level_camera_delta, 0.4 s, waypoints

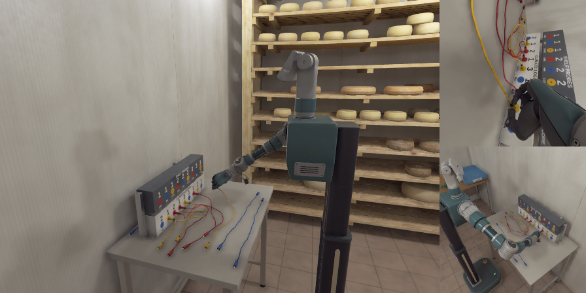R -46 675 1475, -53 72 46, -66 0 -76, 2, tips 18 34 106, 19 58 108, 7 45 63, -10 43 56, -22 42 51. Base. Camera 733, -1 27 96, 100 2 0

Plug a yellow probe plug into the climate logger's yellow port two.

R460512502500466500498t500507497i501493496m500500501r500500500l500500500 B500500500
